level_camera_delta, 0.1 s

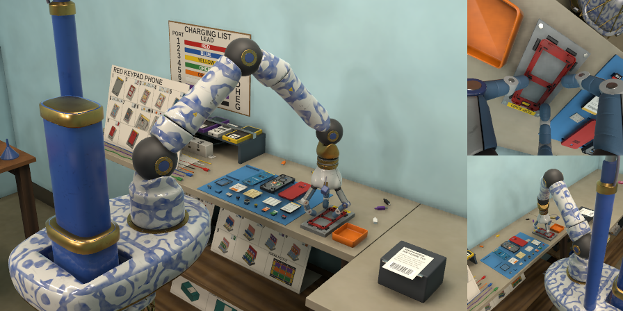R 265 811 1472, 1 100 0, -75 1 66, 53, tips 0 -34 136, 30 17 137, -29 17 136. Base. Camera 838, 0 39 92, 100 0 0

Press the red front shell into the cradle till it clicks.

R501504499499500500484t500504500i494496497m506497498 B500500500
